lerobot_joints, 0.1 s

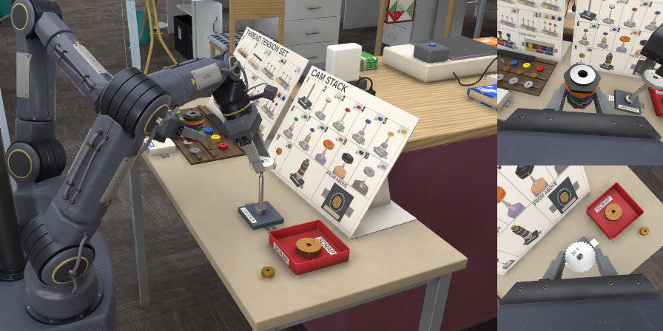R joints -13 28 25 84 -53 80 -98, 521 -118 148, 34 -25 -91, -59 -81 0, 54. L joints -42 13 15 122 -83 66 -72, 421 50 166, 85 16 -50, 18 -98 0, 47. Torso joints 391. Base. Camera 23 -1162 723, 36 81 -45, 92 -40 1
{"right_j1.pos": -12.8, "right_j2.pos": 27.7, "right_j3.pos": 24.7, "right_j4.pos": 84.2, "right_j5.pos": -52.6, "right_j6.pos": 79.5, "right_j7.pos": -98.1, "right_grip.pos": 49, "left_j1.pos": -41.6, "left_j2.pos": 12.6, "left_j3.pos": 14.6, "left_j4.pos": 122.5, "left_j5.pos": -83.1, "left_j6.pos": 65.9, "left_j7.pos": -71.8, "left_grip.pos": 43, "t1.pos": 390.8, "forward.pos": 0.0, "left.pos": 0.0, "turn_left.pos": 0.0}

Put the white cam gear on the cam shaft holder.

{"right_j1.pos": -12.6, "right_j2.pos": 27.7, "right_j3.pos": 24.6, "right_j4.pos": 84.6, "right_j5.pos": -52.6, "right_j6.pos": 79.1, "right_j7.pos": -97.9, "right_grip.pos": 40, "left_j1.pos": -41.6, "left_j2.pos": 12.6, "left_j3.pos": 14.6, "left_j4.pos": 122.4, "left_j5.pos": -83.1, "left_j6.pos": 65.9, "left_j7.pos": -71.8, "left_grip.pos": 34, "t1.pos": 390.8, "forward.pos": 0.0, "left.pos": 0.0, "turn_left.pos": 0.0}
